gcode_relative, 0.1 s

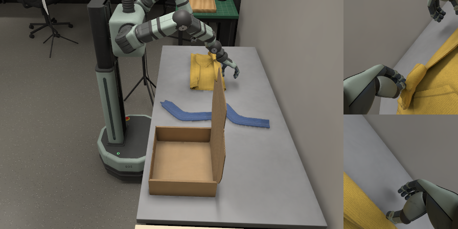R 613 -125 843, 0 0 -100, 100 0 0, 50, tips 12 8 104, 18 71 105, 4 71 105, -11 71 102. L 530 130 859, 22 0 -98, -98 1 -22, 0, tips 14 -44 100, 19 -51 106, 4 -47 104, -10 -43 102. Base. Camera 338 -1561 1702, -3 78 -63, 100 3 0

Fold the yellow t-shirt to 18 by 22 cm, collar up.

T1 G91 G1 X0.0 Y0.0 Z0.0 A0.0 B0.0 C0.0 S50.0
T2 G91 G1 X-8.3 Y0.2 Z-4.5 A-0.2 B-1.5 C0.0 S0.0
